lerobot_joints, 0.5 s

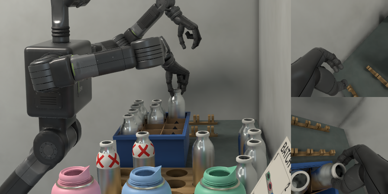R joints 103 -6 -93 88 -109 59 -130, 404 231 992, 1 2 -100, 61 79 2, 30, tips 15 23 124, 23 68 125, 6 67 125, -10 43 56, -22 42 51. L joints 86 75 -43 94 89 -93 3, 450 441 1153, 0 0 -100, -96 26 0, 26, tips 15 -27 124, 21 -68 126, 4 -67 125, -9 -33 67, -20 -33 62. Torso joints 272. Base. Camera 550 -1673 1384, -14 97 -21, 99 13 -5
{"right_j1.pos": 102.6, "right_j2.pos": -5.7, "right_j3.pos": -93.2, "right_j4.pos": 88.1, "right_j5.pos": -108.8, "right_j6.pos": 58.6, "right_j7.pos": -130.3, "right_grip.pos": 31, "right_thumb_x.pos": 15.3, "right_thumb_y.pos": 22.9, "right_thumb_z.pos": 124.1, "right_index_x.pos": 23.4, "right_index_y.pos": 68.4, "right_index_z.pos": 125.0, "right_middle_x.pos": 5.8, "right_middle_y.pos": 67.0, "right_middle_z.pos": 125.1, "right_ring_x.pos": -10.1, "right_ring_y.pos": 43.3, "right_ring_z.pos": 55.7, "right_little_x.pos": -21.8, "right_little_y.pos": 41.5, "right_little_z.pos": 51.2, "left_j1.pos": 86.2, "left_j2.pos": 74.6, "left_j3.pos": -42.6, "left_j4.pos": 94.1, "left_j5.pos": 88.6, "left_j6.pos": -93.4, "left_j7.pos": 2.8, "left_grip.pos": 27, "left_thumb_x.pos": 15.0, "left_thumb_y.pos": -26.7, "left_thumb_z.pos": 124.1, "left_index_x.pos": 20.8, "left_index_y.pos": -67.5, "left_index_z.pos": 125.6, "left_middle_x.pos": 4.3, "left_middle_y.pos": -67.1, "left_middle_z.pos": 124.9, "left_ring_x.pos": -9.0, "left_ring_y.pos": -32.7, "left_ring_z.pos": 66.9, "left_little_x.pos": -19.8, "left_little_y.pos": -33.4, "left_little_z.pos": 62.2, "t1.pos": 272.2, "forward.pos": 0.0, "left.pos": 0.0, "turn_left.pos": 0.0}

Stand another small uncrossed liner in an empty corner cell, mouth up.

{"right_j1.pos": 95.4, "right_j2.pos": -5.7, "right_j3.pos": -93.4, "right_j4.pos": 88.3, "right_j5.pos": -116.4, "right_j6.pos": 59.1, "right_j7.pos": -129.7, "right_grip.pos": 16, "right_thumb_x.pos": 16.1, "right_thumb_y.pos": 36.5, "right_thumb_z.pos": 121.2, "right_index_x.pos": 22.6, "right_index_y.pos": 61.9, "right_index_z.pos": 123.4, "right_middle_x.pos": 6.4, "right_middle_y.pos": 60.3, "right_middle_z.pos": 123.1, "right_ring_x.pos": -10.2, "right_ring_y.pos": 43.6, "right_ring_z.pos": 55.5, "right_little_x.pos": -21.5, "right_little_y.pos": 41.5, "right_little_z.pos": 51.3, "left_j1.pos": 85.9, "left_j2.pos": 74.8, "left_j3.pos": -42.6, "left_j4.pos": 94.2, "left_j5.pos": 88.7, "left_j6.pos": -93.1, "left_j7.pos": 2.9, "left_grip.pos": 26, "left_thumb_x.pos": 15.7, "left_thumb_y.pos": -27.5, "left_thumb_z.pos": 123.6, "left_index_x.pos": 20.8, "left_index_y.pos": -67.7, "left_index_z.pos": 125.6, "left_middle_x.pos": 4.4, "left_middle_y.pos": -66.4, "left_middle_z.pos": 124.2, "left_ring_x.pos": -9.5, "left_ring_y.pos": -33.0, "left_ring_z.pos": 67.5, "left_little_x.pos": -19.9, "left_little_y.pos": -33.8, "left_little_z.pos": 62.6, "t1.pos": 273.5, "forward.pos": 0.0, "left.pos": 0.0, "turn_left.pos": 0.0}
